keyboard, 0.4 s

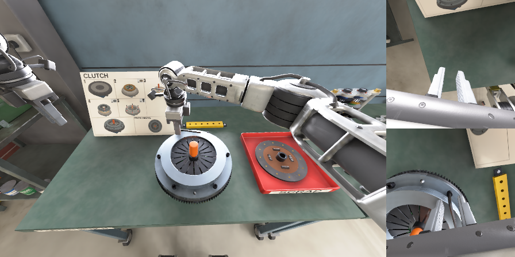R -56 357 357, 0 100 0, 9 0 100, 28. L -419 261 299, 0 100 0, 94 -1 -35, 24. Base. Head 0 45. Camera 493, 0 71 71, 100 0 0

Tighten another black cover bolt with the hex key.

R> d42 s4 k1 q1 l6
